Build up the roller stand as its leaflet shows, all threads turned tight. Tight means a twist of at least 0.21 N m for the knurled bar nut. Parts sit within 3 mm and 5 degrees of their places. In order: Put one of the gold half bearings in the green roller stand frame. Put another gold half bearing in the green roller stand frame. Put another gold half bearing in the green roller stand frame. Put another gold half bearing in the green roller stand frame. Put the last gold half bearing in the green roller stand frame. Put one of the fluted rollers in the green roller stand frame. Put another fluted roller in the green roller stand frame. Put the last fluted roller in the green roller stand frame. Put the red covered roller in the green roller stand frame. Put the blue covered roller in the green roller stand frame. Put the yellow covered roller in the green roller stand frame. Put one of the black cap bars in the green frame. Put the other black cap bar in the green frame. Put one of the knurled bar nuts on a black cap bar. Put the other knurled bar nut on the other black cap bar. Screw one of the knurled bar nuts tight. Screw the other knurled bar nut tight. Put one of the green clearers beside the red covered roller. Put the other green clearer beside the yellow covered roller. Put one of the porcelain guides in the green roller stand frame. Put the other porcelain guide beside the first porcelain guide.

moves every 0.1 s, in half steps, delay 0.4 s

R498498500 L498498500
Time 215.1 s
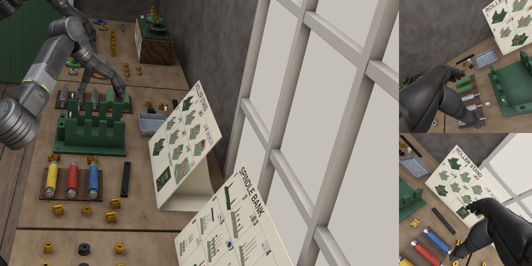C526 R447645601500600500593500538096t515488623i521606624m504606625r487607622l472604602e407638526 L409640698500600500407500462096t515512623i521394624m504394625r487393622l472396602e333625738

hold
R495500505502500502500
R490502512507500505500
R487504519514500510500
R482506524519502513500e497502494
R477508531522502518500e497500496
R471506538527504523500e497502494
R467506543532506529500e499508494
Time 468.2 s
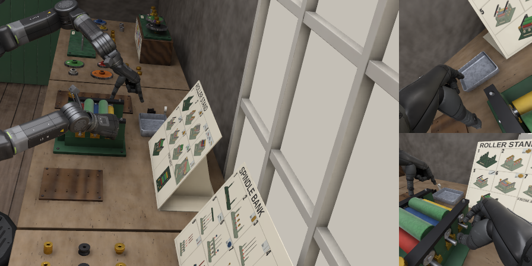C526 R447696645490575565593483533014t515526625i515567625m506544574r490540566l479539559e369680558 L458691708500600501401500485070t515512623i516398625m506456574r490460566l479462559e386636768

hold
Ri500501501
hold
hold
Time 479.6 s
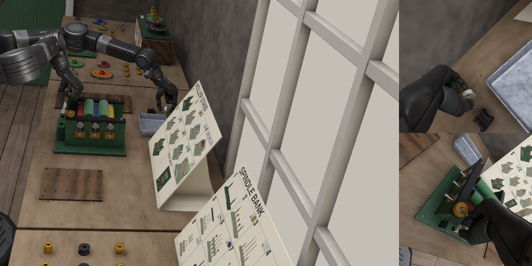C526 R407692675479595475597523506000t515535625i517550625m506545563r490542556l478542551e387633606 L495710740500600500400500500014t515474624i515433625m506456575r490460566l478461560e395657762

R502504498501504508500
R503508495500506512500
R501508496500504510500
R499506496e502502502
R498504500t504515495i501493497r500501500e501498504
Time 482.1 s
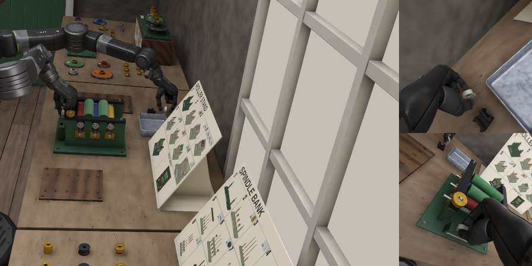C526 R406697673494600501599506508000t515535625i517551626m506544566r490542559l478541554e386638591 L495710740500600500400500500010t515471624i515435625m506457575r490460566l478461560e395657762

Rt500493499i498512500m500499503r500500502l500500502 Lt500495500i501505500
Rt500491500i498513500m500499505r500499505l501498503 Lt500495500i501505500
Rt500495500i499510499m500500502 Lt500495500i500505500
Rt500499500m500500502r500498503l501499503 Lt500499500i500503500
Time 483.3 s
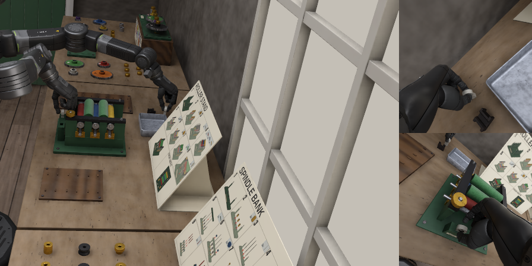C526 R406696673494600501599506508012t515528624i515566626m506543573r490540566l479539559e385638591 L495709740500600500400500500000t515460624i516446625m506456572r490460563l479461557e395656762

R542442431502500498500 L427436428505494507500
R552464419 L425446427505494507500m500500497r500499498l500499498
R557480412500500498500 L422448423505494507500
R556494408 L420452422505494507500m500500497r500499498l500499498
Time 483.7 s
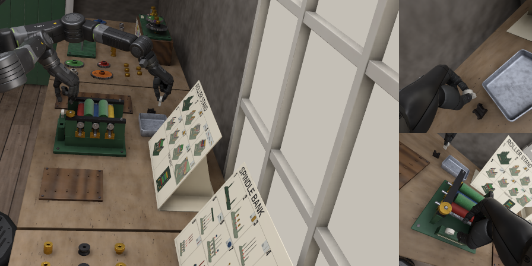C526 R409682669494600501600505508011t515528624i515565626m506543574r490540566l479539559e382632588 L487695732497600503400497497000t515460624i517446625m506456568r490460560l479460555e393647763

R552502411499500496500e473526442 L420454422505494507500e493458475
R554510410499500496500e471528446 L420458422505494507500e496456466
R555514412e475530454 L418462422505494507500m500499499r500499499l500499499e497458462
R555520412500500498500e478534459 L418468420503496507500e498464460
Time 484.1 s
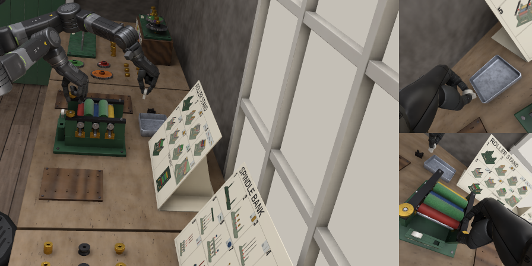C526 R420675653495600501600504508011t515528624i515565626m506543574r490541566l479539559e376633575 L472684717493600506401493492000t515460624i517447625m506456565r490459558l478459553e389638763

R553522415499500496500e479532463 L420470420503496507500e501466451
R553528415e481534467 L418474420504494509500e500466445
R552530419499500496500e485532474 L416478420506494509500
R549534424e488528480 L416484420505494507500
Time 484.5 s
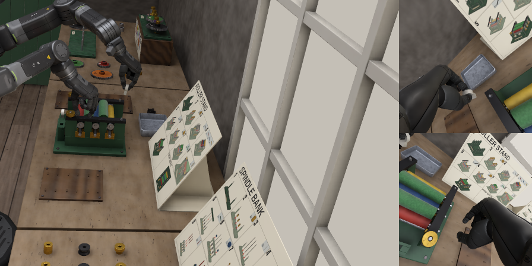C526 R432678634497600501600503509011t515528624i515565626m506543574r490541566l479539559e370639564 L455676701488599510401490487000t515460624i517447625m506456563r490458556l478458551e388628758

R539536436 L416492420503494507500
R526536456500500498500 L416502420503494507500
R516522477 L418512422503494507500
R505508493 L421530426503494507500
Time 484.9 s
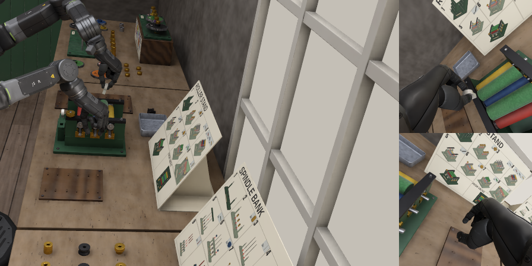C526 R443684616499600501600501509011t515528624i515565626m506543574r490541566l479539559e366646557 L438671684483598513403485483000t515460624i517447625m506455563r490458556l478458551e387621747

L431552438503494507500e507506431
L444572450503494507500
L463578468503496506500
L483568487501498504500
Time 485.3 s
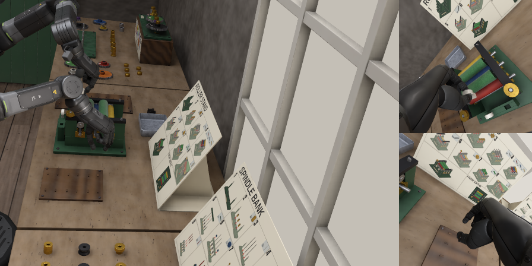C526 R449691607499600501600500509011t515528624i515565626m506543574r490541566l479539559e364651554 L420673667477596515404481478000t515460624i517447625m506455563r490458556l478458551e387617733

L494544499500498502500
L496518503
hold
hold
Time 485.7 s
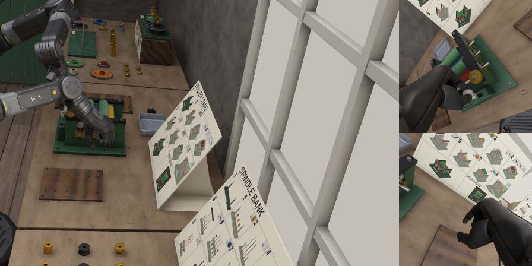C526 R449691607500600501600500509011t515528624i515565626m506543574r490541566l479539559e364651554 L410688657473595517406478474000t515460624i517447625m506455563r490458556l478458551e390620721

hold
L500498502
hold
R499498506 L501498504
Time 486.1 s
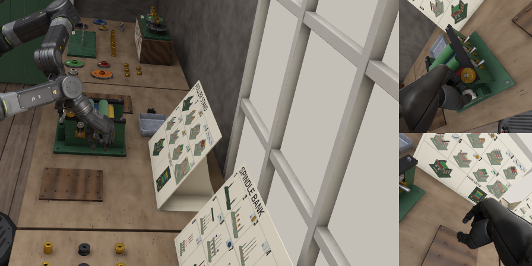C526 R449691608500600501600500509011t515528624i515565626m506543574r490541566l479539559e364651554 L410692657472595516406477473000t515460624i517447625m506455563r490458556l478458551e391622720

hold
R499498504
hold
L498498502
hold
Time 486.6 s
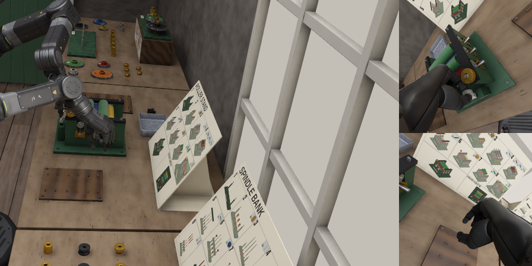C526 R449691608500600501600500509011t515528624i515565626m506543574r490541566l479539559e365651554 L410692657472595516406477473000t515460624i517447625m506455563r490458556l478458551e391623720

L495502505497500496500
L493506505497500494500
L493506505
L496506503
L502504500
L506502497498500498500
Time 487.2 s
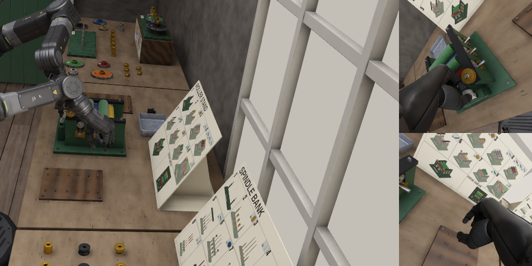C526 R449691608500600501600500509011t515528624i515565626m506543574r490541566l479539559e365651554 L410692657473595516406478473000t515460624i517447625m506455563r490458556l478458551e391622720

L500500500494500491500
L493500505491500483500e492486510
L489502508488500478500e490484514
L487504509487500476500e490484514
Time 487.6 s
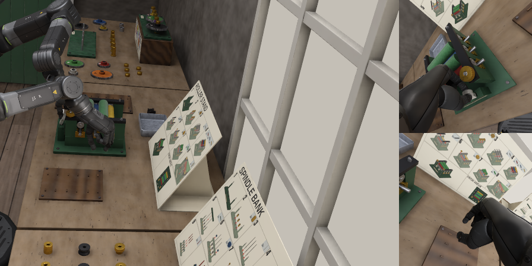C526 R449691608500600501600500509011t515528624i515565626m506543574r490541566l479539559e365651554 L410694658474595515406479474000t515460624i517447625m506455563r490458556l478458551e392623721

L487504509487500476500e490484514
L487506509487500476500
L487506509488500478500
L491506506491500485500
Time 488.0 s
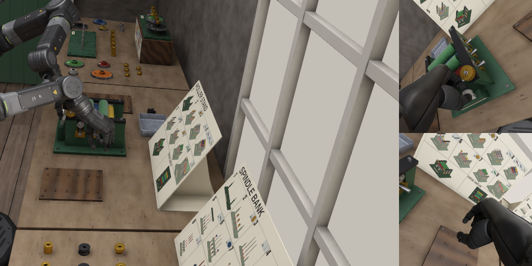C526 R449691608500600501600500509011t515528624i515565626m506543574r490541566l479539559e365651554 L410695658484598510404487475000t515460624i517447625m506455563r490458556l478458551e390621723

L495506505
L498504502
hold
hold
